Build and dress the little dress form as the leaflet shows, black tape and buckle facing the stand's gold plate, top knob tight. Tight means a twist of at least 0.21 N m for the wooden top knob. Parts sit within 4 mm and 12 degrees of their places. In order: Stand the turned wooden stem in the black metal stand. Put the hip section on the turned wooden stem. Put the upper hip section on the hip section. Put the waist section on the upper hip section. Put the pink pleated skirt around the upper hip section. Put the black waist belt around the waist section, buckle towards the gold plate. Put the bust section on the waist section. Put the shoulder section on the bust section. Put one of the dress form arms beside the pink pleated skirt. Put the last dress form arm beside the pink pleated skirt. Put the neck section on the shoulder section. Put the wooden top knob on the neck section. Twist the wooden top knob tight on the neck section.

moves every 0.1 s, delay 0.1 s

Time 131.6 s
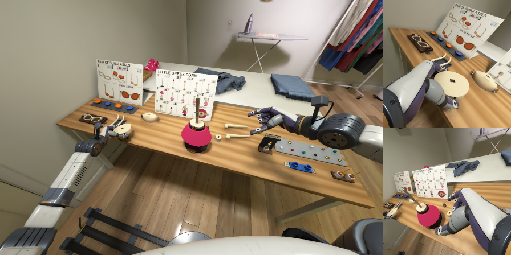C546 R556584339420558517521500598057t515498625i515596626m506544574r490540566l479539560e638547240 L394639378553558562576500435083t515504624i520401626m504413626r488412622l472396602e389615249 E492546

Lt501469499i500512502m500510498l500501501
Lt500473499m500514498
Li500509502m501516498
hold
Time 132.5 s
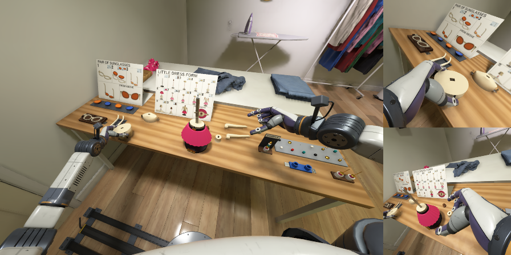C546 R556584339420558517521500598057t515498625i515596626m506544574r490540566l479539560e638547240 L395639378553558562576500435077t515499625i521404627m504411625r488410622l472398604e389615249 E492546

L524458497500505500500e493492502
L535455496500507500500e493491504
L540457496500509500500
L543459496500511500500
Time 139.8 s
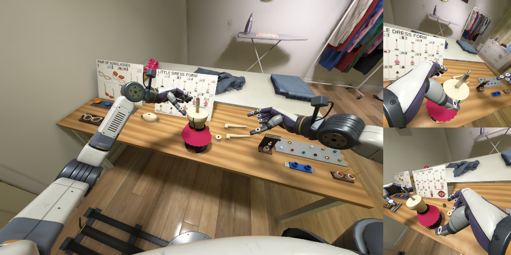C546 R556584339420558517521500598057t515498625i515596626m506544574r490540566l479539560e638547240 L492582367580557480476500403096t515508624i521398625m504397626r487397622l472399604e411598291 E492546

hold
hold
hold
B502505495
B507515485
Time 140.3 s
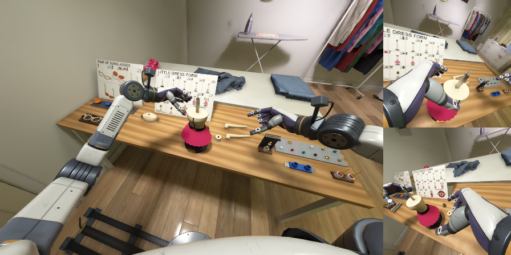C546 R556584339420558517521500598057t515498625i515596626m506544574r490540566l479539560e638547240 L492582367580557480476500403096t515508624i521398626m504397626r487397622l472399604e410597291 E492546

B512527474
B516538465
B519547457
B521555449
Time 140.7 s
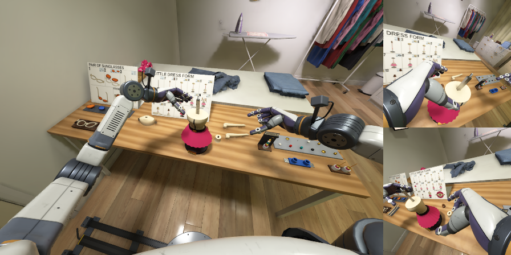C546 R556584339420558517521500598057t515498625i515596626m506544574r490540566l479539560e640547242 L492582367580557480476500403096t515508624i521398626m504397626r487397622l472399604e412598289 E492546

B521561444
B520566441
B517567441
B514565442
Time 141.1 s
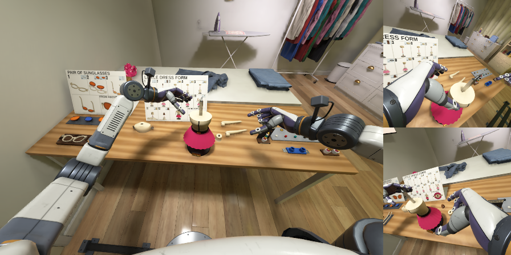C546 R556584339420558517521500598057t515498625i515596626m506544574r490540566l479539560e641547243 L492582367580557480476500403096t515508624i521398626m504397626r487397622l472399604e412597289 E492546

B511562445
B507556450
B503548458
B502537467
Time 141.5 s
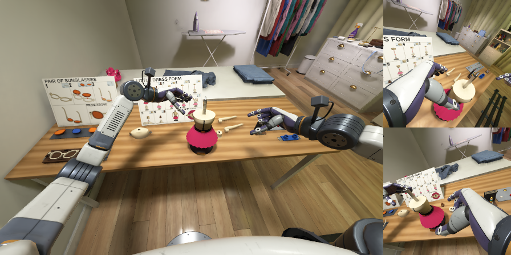C546 R556584339420558517521500598057t515498625i515596626m506544574r490540566l479539560e641547242 L492583367580557480476500403096t515508624i521398626m504397626r487397622l472399604e412597290 E492546

B501527477
B500514487
hold
hold
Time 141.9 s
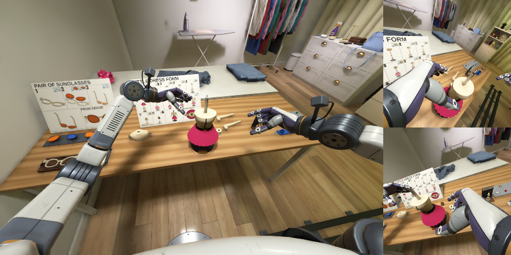C546 R557584339420558517521500598057t515498625i515596626m506544574r490540566l479539560e639547240 L492582367580557480476500403096t515508624i521398626m504397626r487397622l472399604e411597291 E492546

hold
hold
L498500500
hold
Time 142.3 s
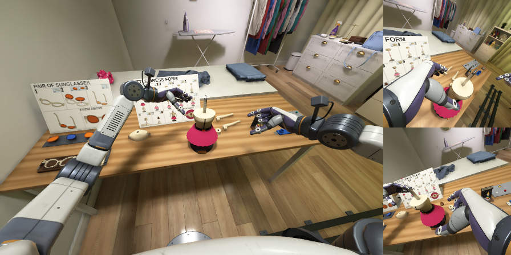C546 R556584339420558517521500598057t515498625i515596626m506544574r490540566l479539560e638547240 L492582367580557480476500403096t515508624i521398626m504397626r487397622l472399604e410597291 E492546

hold
hold
R503481505500504500500
R504463510500509500500 L496501500t500498501i500502500m500503500r500502500l500501500
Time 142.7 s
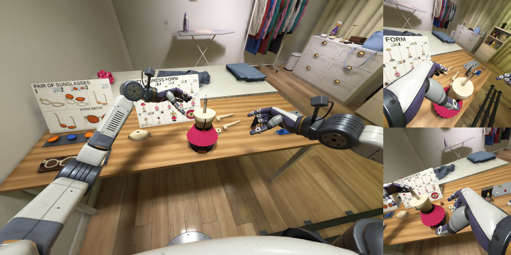C546 R556584339420558517521500598057t515498625i515596626m506544574r490540566l479539560e638547240 L492582367580557480476500403096t515508624i521398626m504397626r487397622l472399604e410597291 E492546

R502454516500514500500 L480504502501498502500t501492502i500501500m500501500
R499455518500516500500 L462509504502496504500t500498500m500502499
R505454517500517500500 L452517505502494506500t500493502i500498500m500501500
R514454512500516501500 L452524504502493507500t500483502i500503501m500504500
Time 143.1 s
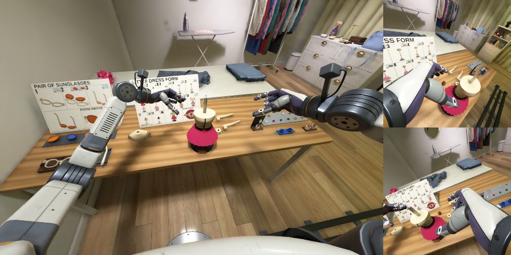C546 R557566346425558532539500592057t515498625i515596626m506544574r490540566l479539560e638548244 L482585369578560484479501402087t515504625i521403627m504399625r488399622l473404606e406598289 E492546

R525455505500513501500 L455528502503492508500t501500500i500496499m500501500
R531457499501510500500 L456528502503491509500t500495500i500500499m500503500
R535461495501508500500 L457528503503490510500t500512498i500497499m500499500
R537465494500506500500 L456529504502489511500i500498499
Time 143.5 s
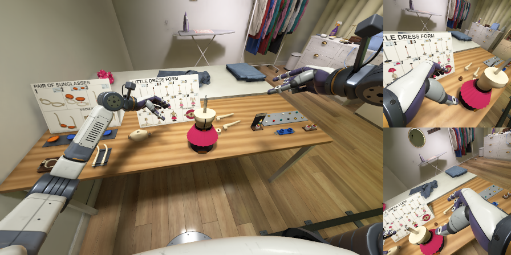C546 R568548348432557545555500584057t515498625i515596626m506544574r490540566l479539560e638549246 L463596370572569495491503400079t515496626i521402626m504402625r488399622l473404606e397600280 E492546

R536472492500504500500e500502484 L456529503502489511500t500509498m500498500
R533479492500503500500e500504484 L456528503502489512500
R521489494 L456527503501489512500
R509496498 L455527504501489512500
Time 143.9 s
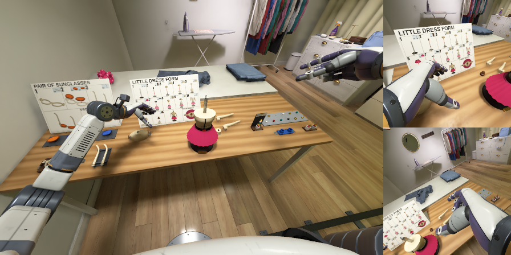C546 R582537345434557549560500580057t515498625i515596626m506544574r490540566l479539560e638549240 L445608372560580508506506400091t515506624i521400626m504400625r488399622l473404606e389601272 E492546

L454529504500490511500
L455529504500491509500
L456530504500492508500
L459530504500493507500
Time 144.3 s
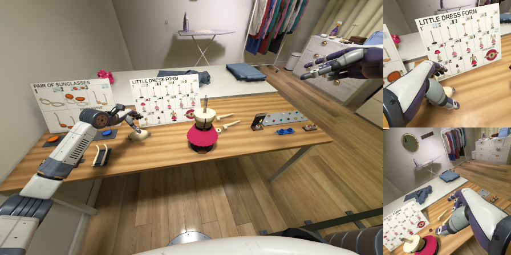C546 R583537345434557549560500580057t515498625i515596626m506544574r490540566l479539560e638549238 L426620374547587515518507402091t515506624i521400625m504400625r488399622l473404606e384601266 E492546

L468531504500494506500
L479528504500496504500
L490518502
L497507501
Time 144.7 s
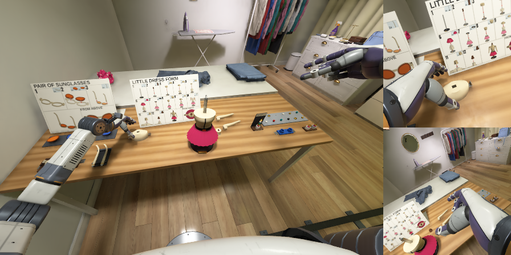C546 R583537345434557549560500580057t515498625i515596626m506544574r490540566l479539560e638549238 L414632375539590518525509403091t515506624i521400625m504400625r488399622l473404606e383602263 E492546

L500500500
hold
L500500500
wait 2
L504512503
L507525505
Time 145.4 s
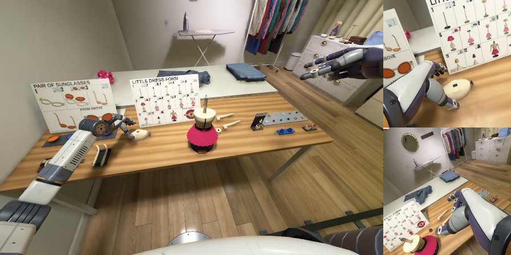C546 R583537345434557549560500580057t515498625i515596626m506544574r490540566l479539560e638549238 L414632375539590518525509404091t515506624i521400625m504400625r488399622l473404606e384603262 E492546

L508530505499500500500
L507526504e508506502
L506520502e506504502
L504516501e505504501
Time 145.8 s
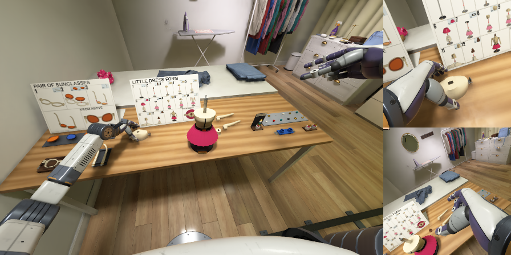C546 R583537345434557549560500580057t515498625i515596626m506544574r490540566l479539560e638549238 L416642377539590518525508403092t515506624i521400625m504400625r488399622l473404606e387606264 E492546

L502509501
hold
hold
Lt500494500i500505500m500505500r500504500l500505502
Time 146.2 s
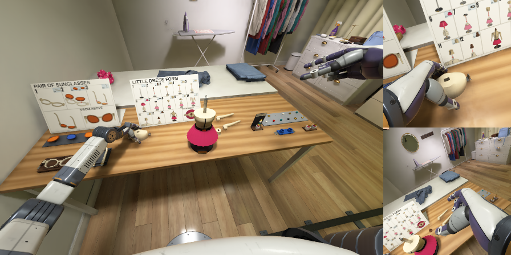C546 R583537345434557549560500580057t515498625i515596626m506544574r490540566l479539560e638549238 L418647378539590518525508403092t515506624i521400625m504400625r488399622l473404606e389607264 E492546

hold
Lt500495500i500504500m500505500r500504500l500506502
Lt500495500i500504500m500505500r500504500l499505501
Lt500495500i500504500m500505500r500504500l499503500
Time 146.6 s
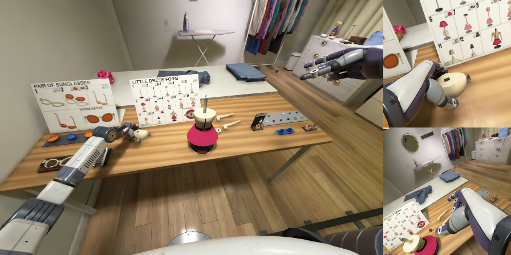C546 R583537345434557549560500580057t515498625i515596626m506544574r490540566l479539560e638549238 L417647378539590518525508403080t515500624i521405626m504406625r488404622l474413610e389607264 E492546

Lt500495500i500504500m500505500r500505500l499499499
Lt500495500i500504500m500505500r500505500l499497498
Lt500495500i500504500m500505500r500505500l499497498
Lt500495500i500504500m500505500r500505500l499497498
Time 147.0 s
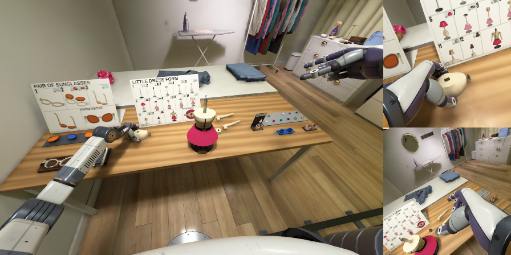C546 R583537345434557549560500580057t515498625i515596626m506544574r490540566l479539560e638549238 L417647378539590518525508403068t515494624i521411626m504412625r488410622l473418611e389607264 E492546

Lt499500500i500504500m499500500r500505500l499492498
Lt500501500i500504500r500505500
Li500504500r500505500
Lt500494500i500501500m500501500r500503500
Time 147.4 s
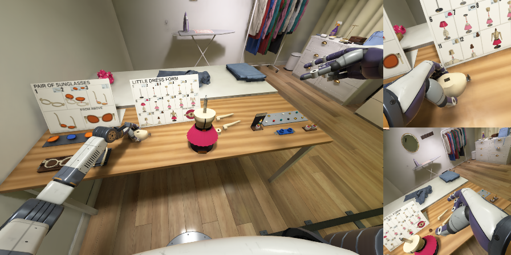C546 R583537345434557549560500580057t515498625i515596626m506544574r490540566l479539560e638549238 L417647378539590518525508403066t515495624i521415626m504412626r488416622l472411609e389607264 E492546

Lt500482499i500506499m501504499r500501500
Lt501471497i500511499m501507499r500502500l500501500
Lt501469496i500514499m500508499r500504500
Lt501469495i500517499m500510499l500501500
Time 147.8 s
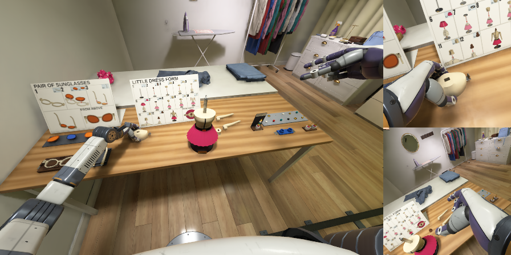C546 R583537345434557549560500580057t515498625i515596626m506544574r490540566l479539560e638549238 L417647378539590518525508403062t516491624i521415625m504413625r487416622l472411609e389607264 E492546

Lm500511499l500502501
hold
hold
L502492494500497500500l500499500
L504484487500493500500
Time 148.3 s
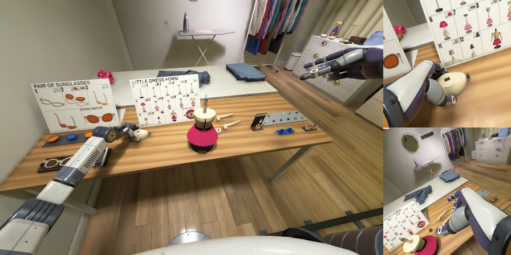C546 R583537345434557549560500580057t515498625i515596626m506544574r490540566l479539560e638549238 L417647378539590518525509403062t516491625i521416626m504413625r487416622l472413610e389607264 E492546

L506483479500488500500
L508490474500485500500
L508495473500483500500
L508497475500482500500
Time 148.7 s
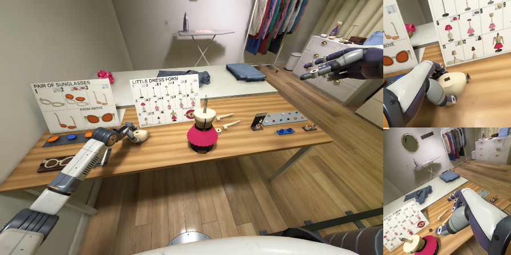C546 R583537345434557549560500580057t515498625i515596626m506544574r490540566l479539560e638549238 L419641371536590524539509408061t516491625i521416626m504413626r487416622l472412610e388610257 E492546

L507498478500481500500
L507499480500481500500
L506498481500481500500
L507497481499481500500e515513495
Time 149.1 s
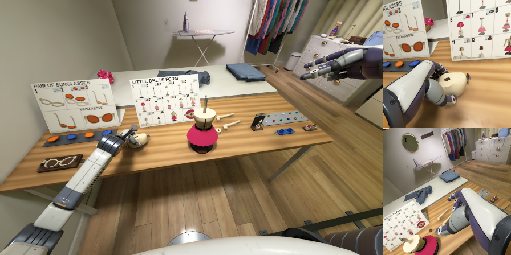C546 R583537345434557549560500580057t515498625i515596626m506544574r490540566l479539560e638549238 L422640361528590533561509421061t516491625i521416626m504413626r487416622l472412610e392617250 E492546

L507496480499481501500t499470495r501505499
L507496480499482501500
L508496479500482500500
L508497477500481500500
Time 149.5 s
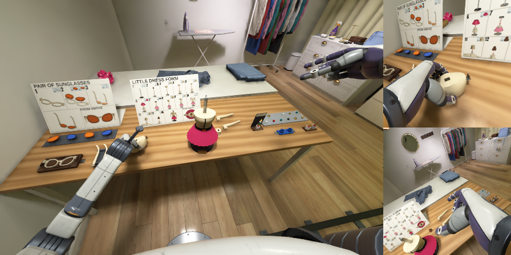C546 R583537345434557549560500580057t515498625i515596626m506544574r490540566l479539560e638549238 L424639354519590539580509440061t515491625i521416626m504413626r488416622l472412610e399622248 E492546

L509497475499482500500
L509499475499483500500
L508505478499486500500
L506510482499490501500e510506493
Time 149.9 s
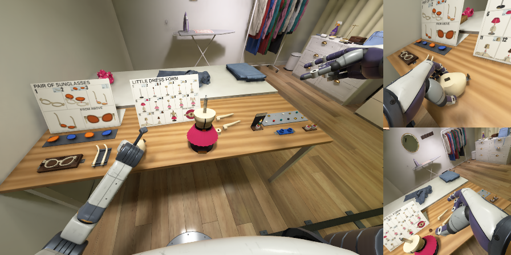C546 R583537345434557549560500580057t515498625i515596626m506544574r490540566l479539560e638549238 L426637344509590542592509462061t515491625i521416626m504413626r488416621l472412610e407627246 E492546

L504509490
hold
hold
hold
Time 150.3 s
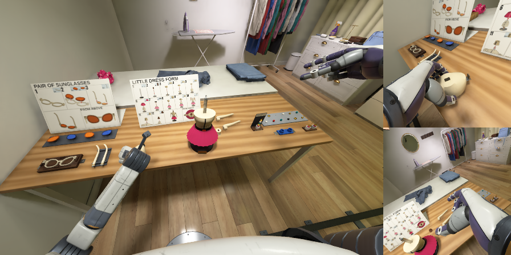C546 R583537345434557549560500580057t515498625i515596626m506544574r490540566l479539560e638549238 L428640339504590542595510471061t515491625i521416626m504413626r488416621l472412610e410629244 E492546

hold
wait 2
L500501499501499499500
L499503499502499499500
L499507499
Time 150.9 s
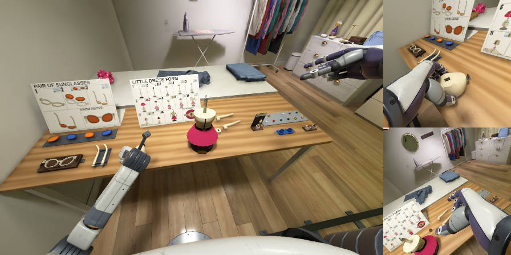C546 R583537345434557549560500580057t515498625i515596626m506544574r490540566l479539560e638549238 L428641339505590543595509471061t515491625i521416626m504413626r488416621l472412610e410629244 E492546

L499511500501500500500
L500513500
L500513500
L501508500
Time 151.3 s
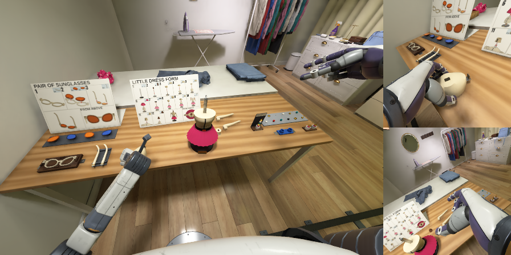C546 R583537345434557549560500580057t515498625i515596626m506544574r490540566l479539560e638549238 L428645339505590544595509471061t515491625i521416626m504413626r488416621l472412610e410630242 E492546

hold
L500500500
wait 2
Lt500485499i499508500m500505500r500502500
Lt500501500i500501500m500501500r500501500l500499500
Lt500502500i500498500m500498500r500498500l500498499
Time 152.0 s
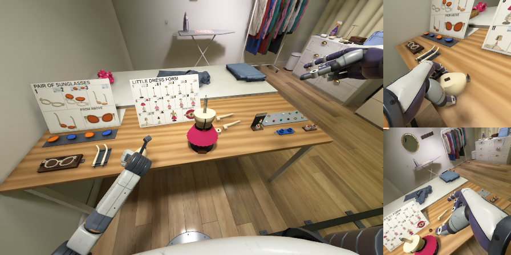C546 R583537345434557549560500580057t515498625i515596626m506544574r490540566l479539560e638549238 L428646339505590544595509471062t515491625i521416626m504413626r488416622l472412610e410630241 E492546

Lt500503500i500496500m500496500r500496500l500496499
Lt500510500i500489500m500489500r500489500l500491496
Lm500492500r500490500l500493497
Lt500506500m500496500r500493500l500496499
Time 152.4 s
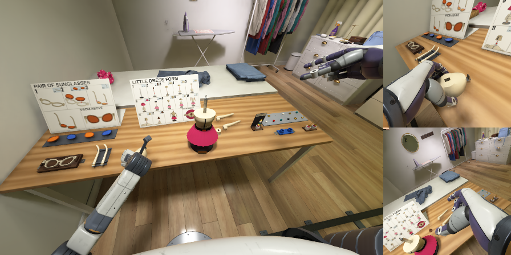C546 R583537345434557549560500580057t515498625i515596626m506544574r490540566l479539560e638549238 L428646339505590544595509471074t515497625i521410626m504408626r488410622l472407608e410630241 E492546

Lt500501500l500501501
L500493498t500499500l500500501
L499481494
L499468490e494496505
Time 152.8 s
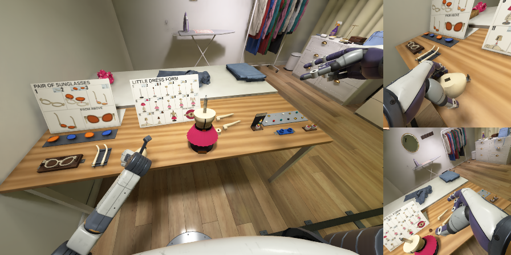C546 R583537345434557549560500580057t515498625i515596626m506544574r490540566l479539560e638549238 L428646339505590544595509471084t515503625i521404626m504404626r487404622l472405607e410630241 E492546

L499457486e493495509
L498462489500504500500t500504500i500496500m500496500r500496500l500495498e490494507
L498478496500512500500e483493498
L498493501500518500500e477491490
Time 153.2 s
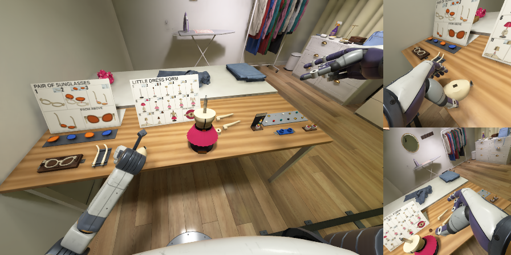C546 R583537345434557549560500580057t515498625i515596626m506544574r490540566l479539560e638549238 L427631334506589544595509470086t515503625i521403626m504403626r487403622l472403606e407628243 E492546

L498500503500520500500e475489486
L499500504500520500500
L499500504500520500500
L499500503500521500500
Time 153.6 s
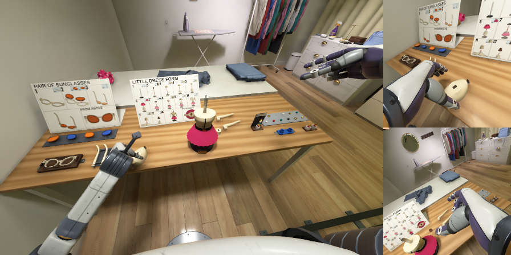C546 R583537345434557549560500580057t515498625i515596626m506544574r490540566l479539560e638549238 L427629335516590541584509446091t515506625i521400626m503400626r487400622l472400605e398624239 E492546

L499501503500521500500
L499501503500521500500
L498501503500520499500
L498501503500520499500e474477493
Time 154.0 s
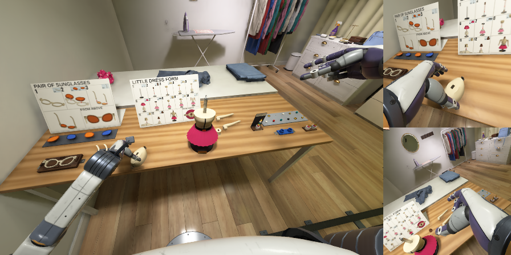C546 R583537345434557549560500580057t515498625i515596626m506544574r490540566l479539560e638549238 L427629336527590534564509424092t515506625i521400626m503400626r487400622l472400605e388618234 E492546

L499501504500520500500
L499500504501520500500
L499500503500520500500
L499500503500520500500
